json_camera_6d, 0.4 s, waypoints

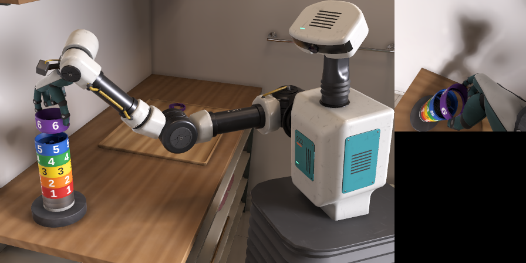R -377 -39 1124, -5 90 43, -86 -26 45, 53, tips 14 0 125, 17 92 126, 6 45 63, -10 43 56, -22 42 51. Base. Camera 1543, 4 -91 -42
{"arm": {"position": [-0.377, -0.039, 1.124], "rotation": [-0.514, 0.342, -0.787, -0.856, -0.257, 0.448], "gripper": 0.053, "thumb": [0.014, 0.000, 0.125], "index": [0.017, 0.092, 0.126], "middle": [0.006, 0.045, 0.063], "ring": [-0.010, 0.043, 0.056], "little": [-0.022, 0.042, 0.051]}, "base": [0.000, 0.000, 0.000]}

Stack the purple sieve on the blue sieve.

{"arm": {"position": [-0.380, -0.027, 1.118], "rotation": [-0.512, 0.340, -0.789, -0.858, -0.256, 0.446], "gripper": 0.038, "thumb": [0.016, 0.025, 0.124], "index": [0.017, 0.068, 0.125], "middle": [0.006, 0.045, 0.063], "ring": [-0.010, 0.043, 0.056], "little": [-0.021, 0.041, 0.051]}, "base": [0.000, 0.000, 0.002]}
